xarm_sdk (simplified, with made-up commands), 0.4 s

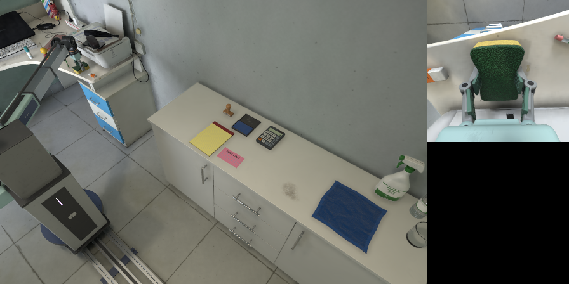R 605 -736 389, 0 0 -100, 100 0 0, 55. Base. Camera -1381 -8 1648, 42 -49 -77, -77 -64 -1
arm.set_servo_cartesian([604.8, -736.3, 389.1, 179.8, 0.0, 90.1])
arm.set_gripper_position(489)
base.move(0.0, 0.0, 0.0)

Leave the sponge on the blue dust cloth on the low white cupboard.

arm.set_servo_cartesian([631.2, -725.6, 386.7, 180.1, 0.1, 90.1])
arm.set_gripper_position(459)
